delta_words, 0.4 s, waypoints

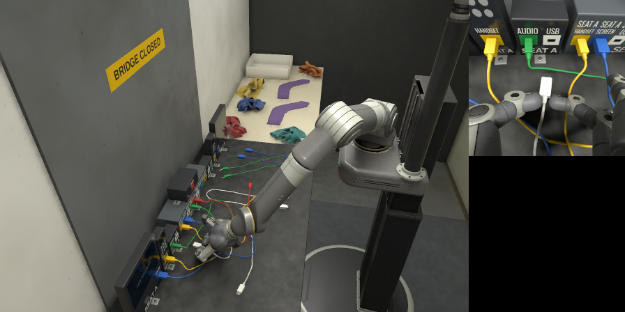R -152 1010 868, -64 72 26, 34 -4 94, 8, tips 0 -19 160, 30 98 175, 0 13 160, -30 104 172. Camera 1047, -2 58 82, 100 3 0

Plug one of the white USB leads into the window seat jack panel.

R left 1 down 4 away 17 ccw 5 tipleft 1 close 8t500526480i500499500m500465473r500496502
